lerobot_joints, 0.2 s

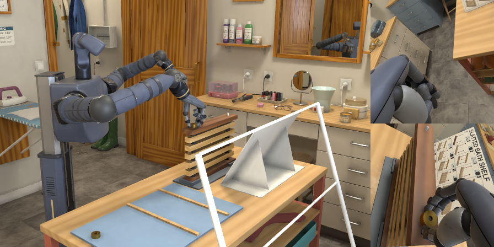R joints 105 47 -87 99 92 -68 18, 570 -151 257, 0 0 -100, 80 59 0, 20, tips 14 28 124, 24 64 125, 6 63 125, -10 41 58, -21 40 53. L joints 69 97 -42 119 91 -77 23, 423 430 274, 3 0 -100, -100 3 -3, 0, tips 21 -44 80, 17 -47 124, 6 -44 74, -10 -40 66, -22 -39 60. Torso joints 676. Base. Camera 759 -1720 687, -14 96 -26, 99 14 0
{"right_j1.pos": 105.3, "right_j2.pos": 47.3, "right_j3.pos": -86.6, "right_j4.pos": 98.9, "right_j5.pos": 91.9, "right_j6.pos": -67.5, "right_j7.pos": 17.8, "right_grip.pos": 21, "right_thumb_x.pos": 14.2, "right_thumb_y.pos": 28.3, "right_thumb_z.pos": 124.0, "right_index_x.pos": 24.0, "right_index_y.pos": 63.6, "right_index_z.pos": 125.0, "right_middle_x.pos": 6.2, "right_middle_y.pos": 63.1, "right_middle_z.pos": 125.3, "right_ring_x.pos": -9.9, "right_ring_y.pos": 41.4, "right_ring_z.pos": 58.2, "right_little_x.pos": -21.4, "right_little_y.pos": 40.1, "right_little_z.pos": 53.4, "left_j1.pos": 69.2, "left_j2.pos": 97.3, "left_j3.pos": -41.5, "left_j4.pos": 118.5, "left_j5.pos": 91.3, "left_j6.pos": -77.0, "left_j7.pos": 22.9, "left_grip.pos": 0, "left_thumb_x.pos": 20.9, "left_thumb_y.pos": -44.3, "left_thumb_z.pos": 80.4, "left_index_x.pos": 17.3, "left_index_y.pos": -47.3, "left_index_z.pos": 124.4, "left_middle_x.pos": 6.1, "left_middle_y.pos": -43.8, "left_middle_z.pos": 74.3, "left_ring_x.pos": -10.3, "left_ring_y.pos": -40.3, "left_ring_z.pos": 66.3, "left_little_x.pos": -22.2, "left_little_y.pos": -39.1, "left_little_z.pos": 59.6, "t1.pos": 675.7, "forward.pos": 0.0, "left.pos": 0.0, "turn_left.pos": 0.0}

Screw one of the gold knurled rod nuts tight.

{"right_j1.pos": 109.6, "right_j2.pos": 44.6, "right_j3.pos": -91.2, "right_j4.pos": 104.5, "right_j5.pos": 78.0, "right_j6.pos": -74.6, "right_j7.pos": 51.9, "right_grip.pos": 5, "right_thumb_x.pos": 16.4, "right_thumb_y.pos": 40.8, "right_thumb_z.pos": 120.8, "right_index_x.pos": 22.8, "right_index_y.pos": 57.0, "right_index_z.pos": 123.9, "right_middle_x.pos": 6.0, "right_middle_y.pos": 56.2, "right_middle_z.pos": 122.9, "right_ring_x.pos": -9.8, "right_ring_y.pos": 41.6, "right_ring_z.pos": 56.6, "right_little_x.pos": -21.2, "right_little_y.pos": 40.7, "right_little_z.pos": 52.5, "left_j1.pos": 69.1, "left_j2.pos": 97.4, "left_j3.pos": -41.7, "left_j4.pos": 118.5, "left_j5.pos": 91.3, "left_j6.pos": -76.7, "left_j7.pos": 22.8, "left_grip.pos": 0, "left_thumb_x.pos": 20.9, "left_thumb_y.pos": -43.8, "left_thumb_z.pos": 80.3, "left_index_x.pos": 16.5, "left_index_y.pos": -48.5, "left_index_z.pos": 124.8, "left_middle_x.pos": 6.3, "left_middle_y.pos": -43.1, "left_middle_z.pos": 74.9, "left_ring_x.pos": -10.3, "left_ring_y.pos": -40.4, "left_ring_z.pos": 66.2, "left_little_x.pos": -22.2, "left_little_y.pos": -39.1, "left_little_z.pos": 59.6, "t1.pos": 676.4, "forward.pos": 0.0, "left.pos": 0.1, "turn_left.pos": 0.0}
